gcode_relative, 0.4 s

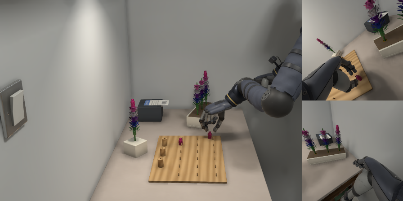R 335 -147 104, 34 37 -86, 78 -63 3, 96, tips 15 -12 123, 21 106 124, 4 106 125, -13 107 122, -28 104 102. L 464 147 53, 15 4 -99, -95 -26 -16, 17, tips 15 -31 124, 24 -63 126, 7 -63 125, -10 -40 66, -21 -39 60. Camera 115 1602 652, 36 -88 -30, -93 -37 -5

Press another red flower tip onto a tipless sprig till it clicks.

T2 G91 G1 X2.2 Y-1.9 Z-14.0 A0.0 B0.0 C0.0 S17.5
